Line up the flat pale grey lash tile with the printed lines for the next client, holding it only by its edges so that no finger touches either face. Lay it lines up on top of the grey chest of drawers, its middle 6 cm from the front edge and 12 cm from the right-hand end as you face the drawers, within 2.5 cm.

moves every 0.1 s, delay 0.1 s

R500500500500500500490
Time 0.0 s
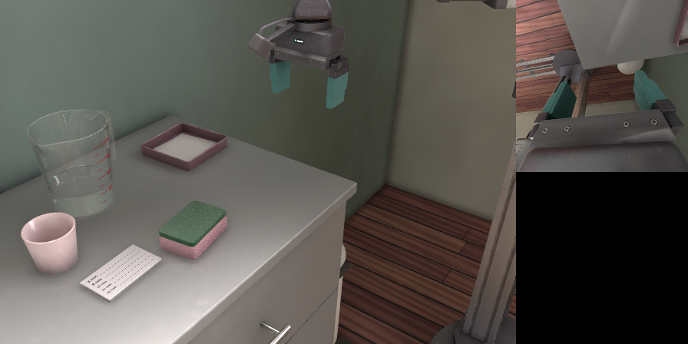C531 R520577445500600500423500563094e545529444

R496500497
R490500492
R481500484500499500500
R473500477
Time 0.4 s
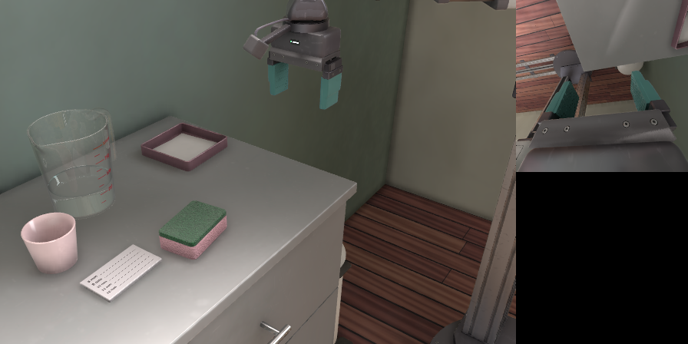C531 R516577442500600500422500563084e541529442

R464500470500499500500
R458500465500499500500
R454500462500498500500
R453500462
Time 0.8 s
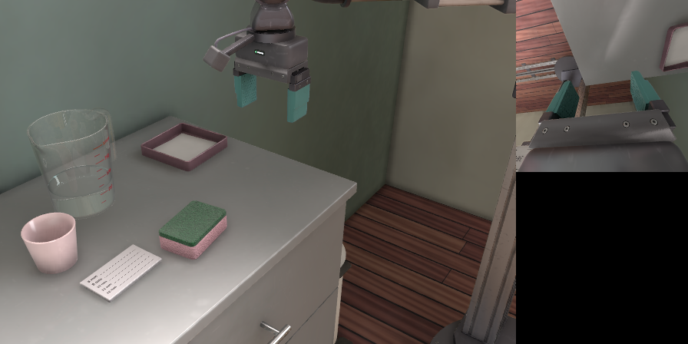C531 R500577429500600501421500562084e525529431

R453500462499499501500
R454500461499498501500
R454500461
R454500462500498500500
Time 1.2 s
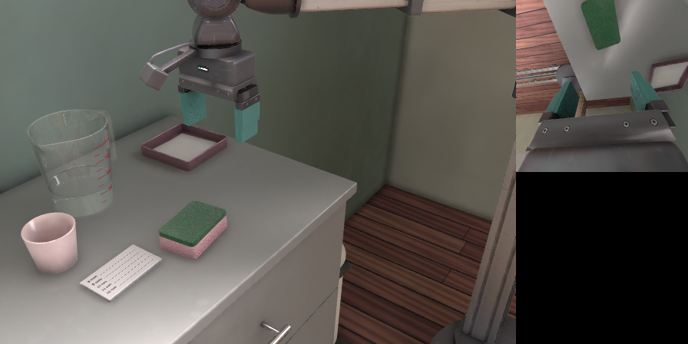C531 R481577413500600500420500560084e506529417

R454500462
R454500462
R456500464499499500500
R461500468499498500500
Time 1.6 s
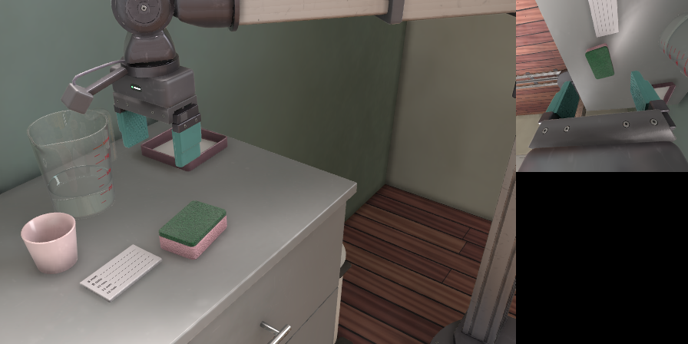C531 R463577398501600500419500559084e487529404

R469500474
R478500482500499501500
R487500490
hold
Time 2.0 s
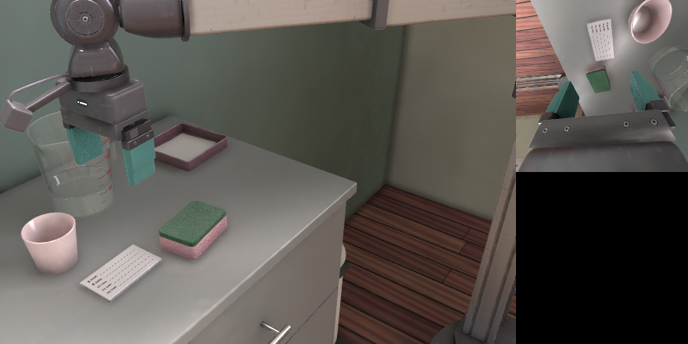C531 R453577390500600500418500557084e477529396

R499500499
hold
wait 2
R500504500e500504500
R500511500e500511500
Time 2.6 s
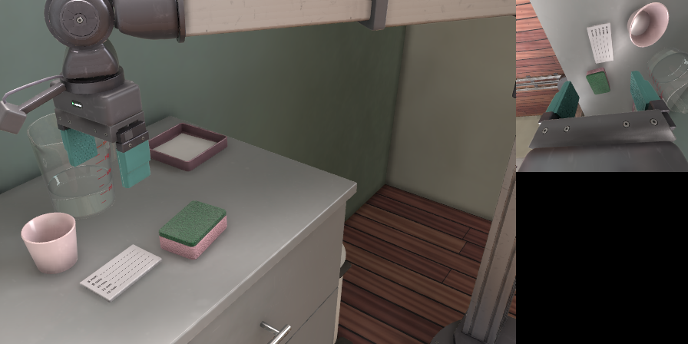C531 R452577390500600500418500557084e477529396

R500519500e500518500
R500525500e500523500
R500530500e500524500
R500531500e500524500
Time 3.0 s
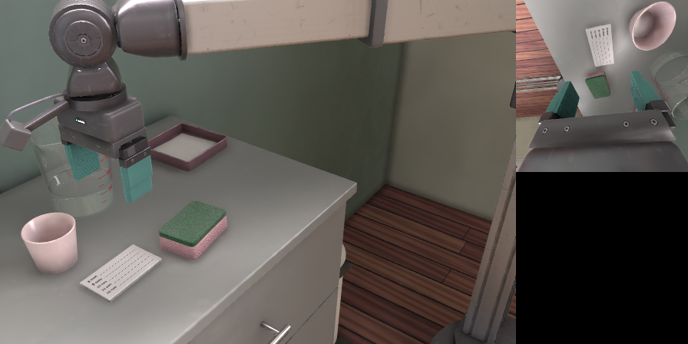C531 R452585390500600500418500557084e477537396

R500530500e500524500
R500530500e500524500
R500531500e500524500
R500531500e500524500
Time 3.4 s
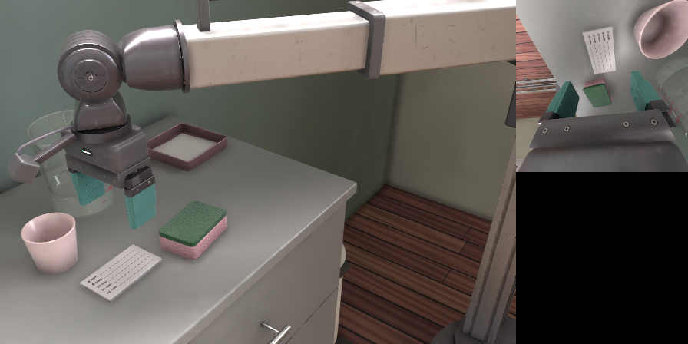C531 R452595390500600500418500557084e477548396

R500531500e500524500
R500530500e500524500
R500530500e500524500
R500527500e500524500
